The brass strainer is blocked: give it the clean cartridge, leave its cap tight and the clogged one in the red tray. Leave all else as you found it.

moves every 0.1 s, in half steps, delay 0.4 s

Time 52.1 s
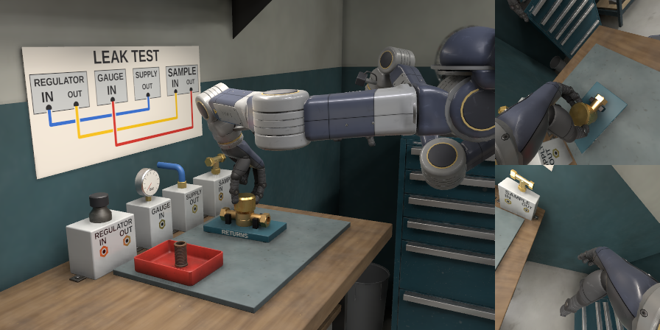C513 R570564587500600500435500576096t515488623i521606624m504606625r487607622l472604602e606566516 L497587530483598489419480444044t515485624i524425625m506426625r490457556l478459551e515531457

L502500495499584503500e511484543
L500502496497562503500t501486498i499506499m500505499
L501502497499538503500t500497500i500501500m500501500
Lt500501500i500499500m500499500
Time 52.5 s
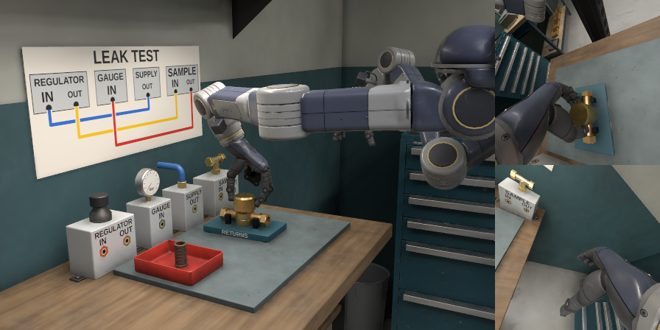C513 R570564587500600500435500576096t515488623i521606624m504606625r487607622l472604602e606566516 L497588530481598505404480520044t515485624i524426625m506426624r490457556l478459551e517529471

L502502499499492503500t500502500i500498500m500497500
L503500501499472503500t500503500i500496500m500496500
L503498503501448502500t500504500i500493500m500494500r500500501l500500501
L505498502500428500500t500505500i500491500m500492501r500502503l500500503e493510477
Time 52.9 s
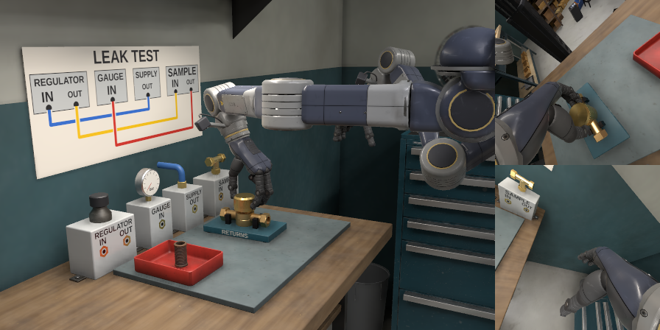C513 R570564587500600500435500576096t515488623i521606624m504606625r487607622l472604602e605566516 L497588529484598512419480556046t515487624i524425626m506426625r490457556l478459551e518527474

L503498503500410500500t500503500i500494500r501503504l500501503
L504498505501396502500t500501500r501503504l501502505e486508445
L502498504501392502500r500501506l501501503
L499498503500392500500t500499500l500500503
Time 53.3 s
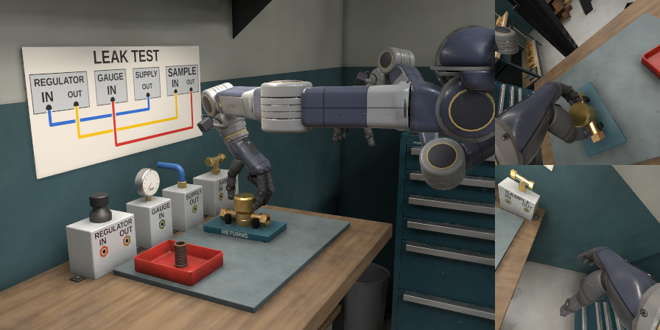C513 R570564587500600500435500576096t515488623i521606624m504606625r487607622l472604602e605566516 L497588530481598508410479537054t515490624i524421626m506421625r490457556l478459551e518529472

L500498504502392499500l500500502e494504431
L500498504502392499500m501499500r500500502
L501496502500392500500l500500501e499484440
L500498500501392502500l501500501
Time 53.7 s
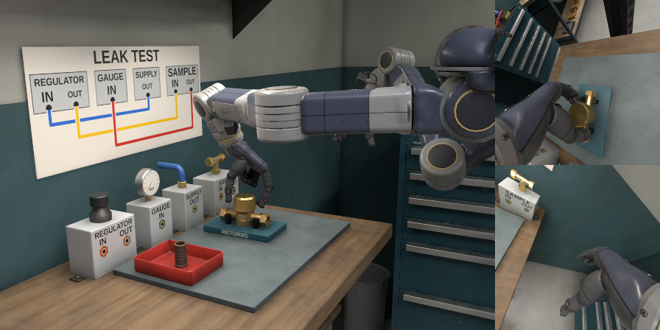C513 R570564587500600500435500576096t515488623i521606624m504606625r487607622l472604602e605566516 L497588530481598490412479457062t515492624i524415626m506415626r490460563l479460556e515531457

L497498499501398502500e502468462
L497498499502404499500
L497498499500404500500e503452492
L499498498500404500500
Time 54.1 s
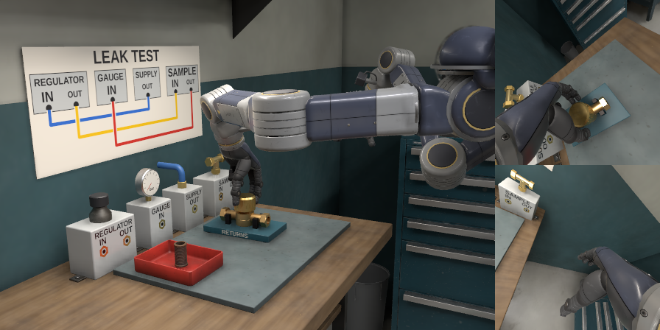C513 R570564587500600500435500576096t515488623i521606624m504606625r487607622l472604602e605566516 L497588530494598479472478406062t515492624i524415626m507415626r490460566l478460558e515528443

L501498497500404500500e504450520
L501498497500404500500
L500498496500400500500e504466546
L500498496500394500500
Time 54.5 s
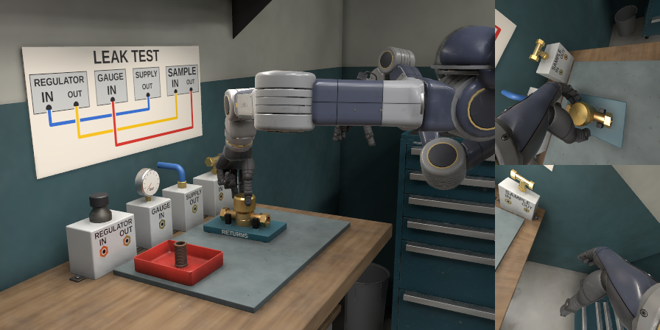C513 R570564587500600500435500576096t515488623i521606624m504606625r487607622l472604602e606566516 L496588530509598481543479412062t515492624i524415626m507415626r490460566l479460559e515518441

L502498495500392500500e504486563
L504498494500390500500
L504498494498390501500e506504567
L507500495498392501500
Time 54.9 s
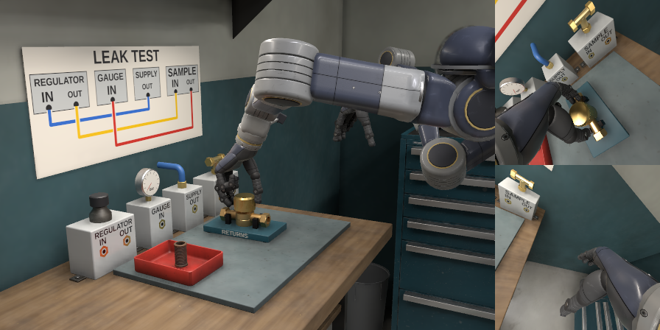C513 R570564587500600500435500576096t515488623i521606624m504606625r487607622l472604602e606566516 L496588530520598492591479465062t515492624i524415626m507415626r490460566l479460559e516511449

L507498497500392500500e508518562
L509498496500390500500e509522559
L507498497499400498500t500495500i499505500m500505500e508526551
L508500499499420498500e506526536
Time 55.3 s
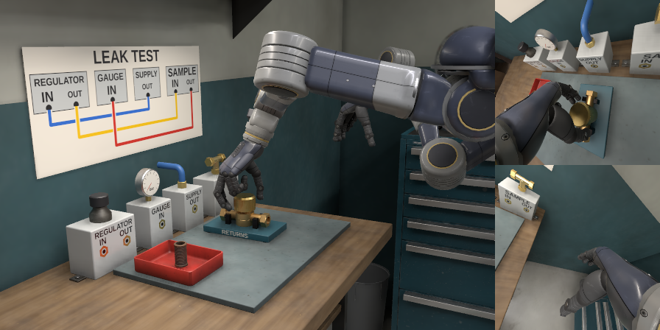C513 R570564587500600500435500576096t515488623i521606624m504606625r487607622l472604602e606566516 L496588529519598509588479543062t515492624i524415626m507415626r490460566l479460559e517511462

L506500500500448500500t500495500m500505500e505518522
L504498498500476500500t500496500i500505500m500505500
Lt500496500i500505500m500506500
Lt500501500i500505500m500506500
